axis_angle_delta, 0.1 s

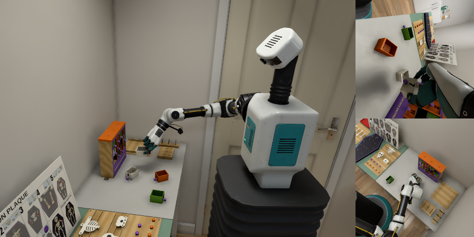R 457 -417 136, 61 -17 -77, 13 98 -12, 25, tips 15 20 124, 16 73 125, 6 45 63, -10 42 56, -22 42 51. Base. Camera 391 795 831, -7 -92 -39, -100 5 5

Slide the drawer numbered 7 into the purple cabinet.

position: 0.3 -0.3 0.1; rotation: 0.46 -0.59 0.67 0.4; gripper: 1.0; thumb: 0.1 1.6 -0.3; index: 0.2 -1.6 -0.3; middle: 0.0 0.0 0.0; ring: 0.0 0.0 0.0; little: 0.0 0.0 0.0
base: 0.0 0.0 0.0
